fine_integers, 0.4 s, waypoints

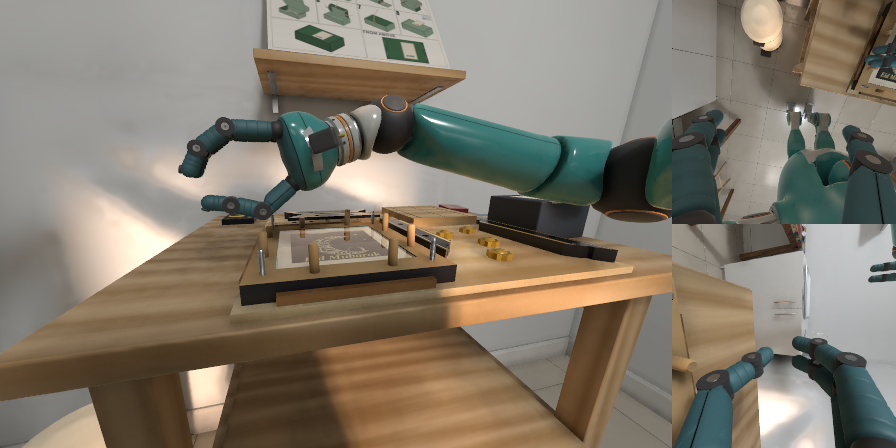R 455 3 915, 0 95 -31, 1 31 95, 20, tips 0 -20 146, 12 17 147, -12 16 146. L 359 192 1070, 0 0 -100, 0 -100 0, 126, tips 0 75 145, 12 -74 147, -12 -74 147. Base. Camera 178 -35 926, 91 -36 -22, -37 -93 0
45511,283,91454,-51,-25379,-18411,1991,0,-2046,14574,1152,1710,14706,-1151,1600,14628,35893,19204,106998,31408,4,4,12610,0,7514,14544,1152,-7403,14656,-1151,-7403,14656,0,0,0

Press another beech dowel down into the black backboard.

44055,503,90023,-30,-25329,-18437,1697,0,-1797,14511,1151,1728,14690,-1151,1608,14623,35940,19194,106967,31415,10,1,12610,0,7514,14544,1151,-7403,14656,-1152,-7403,14656,1,-1,1
